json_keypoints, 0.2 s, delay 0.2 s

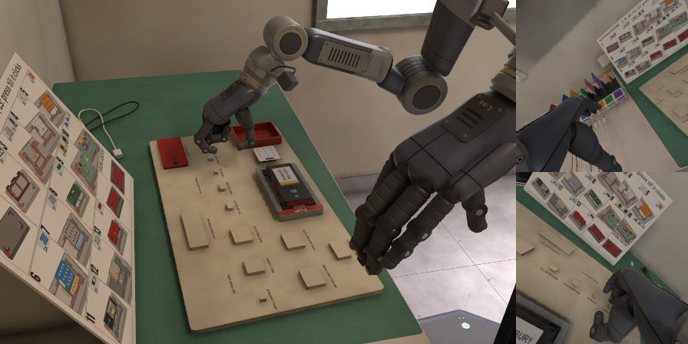R 548 -252 849, 1 1 -100, 100 1 1, 22, tips 16 21 106, 17 72 107, 6 44 74, -10 40 66, -22 39 59. L 477 260 1049, 0 0 -100, -100 0 0, 96, tips 15 12 123, 21 -106 124, 4 -106 125, -13 -107 122, -28 -104 102. Base. Camera 720 571 1350, -23 -81 -54, -96 27 0
{"right": {"points": [546.4, -253.5, 969.3, 526.7, -252.0, 849.1, 568.5, -251.6, 849.5], "thumb": [16.2, 20.8, 106.4], "index": [16.8, 71.7, 107.4], "middle": [6.0, 43.5, 73.6], "ring": [-9.8, 40.0, 65.5], "little": [-21.6, 39.3, 59.1]}, "left": {"points": [477.6, 260.6, 1169.3, 419.1, 260.2, 1049.5, 535.1, 260.3, 1049.1], "thumb": [15.0, 12.0, 123.1], "index": [21.1, -105.7, 124.2], "middle": [4.0, -106.2, 125.3], "ring": [-12.6, -106.9, 121.5], "little": [-28.2, -104.4, 102.2]}, "base": [0.0, 0.0, 0.000]}

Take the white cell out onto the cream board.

{"right": {"points": [478.8, -182.6, 971.2, 458.5, -183.0, 851.1, 500.3, -182.6, 851.3], "thumb": [16.2, 21.0, 106.3], "index": [16.8, 72.9, 107.2], "middle": [6.2, 43.7, 74.0], "ring": [-9.9, 40.4, 65.7], "little": [-21.3, 39.7, 58.9]}, "left": {"points": [477.5, 260.9, 1169.3, 419.2, 260.3, 1049.4, 535.2, 260.5, 1049.1]}, "base": [0.1, 0.1, 0.000]}
